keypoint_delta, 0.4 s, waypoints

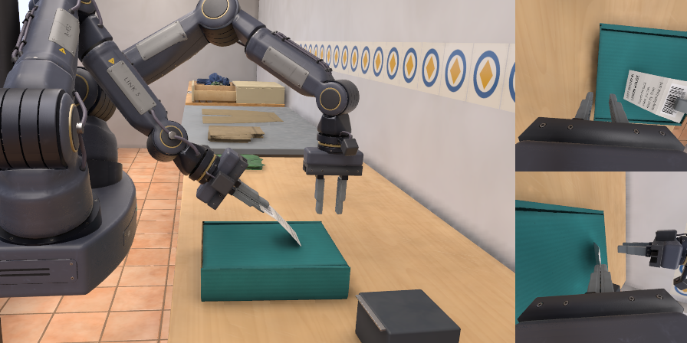R 18 314 963, 83 56 7, 56 -83 5, 0. L 157 322 984, -1 100 0, -100 -1 -9, 30. Base. Camera 458, 1 25 97, 100 -3 0

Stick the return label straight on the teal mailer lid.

R495513498 B500500500
